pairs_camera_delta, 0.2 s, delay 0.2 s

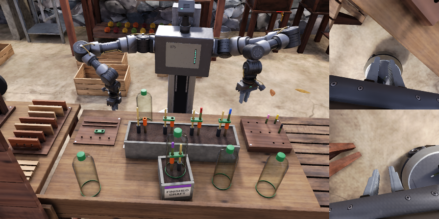R -330 -1 1680, -7 72 69, 34 -63 69, 23. L 441 -52 1406, -2 77 63, -92 24 -32, 21. Base. Camera 1689, 2 -77 -63

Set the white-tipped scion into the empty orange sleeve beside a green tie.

R: position x=+61 y=+25 z=+78 rotation rx=+6.2 ry=+6.7 rz=+11.9 | L: position x=+0 y=+1 z=+0 | base forward=+0 left=+0 turn_left=+0.0
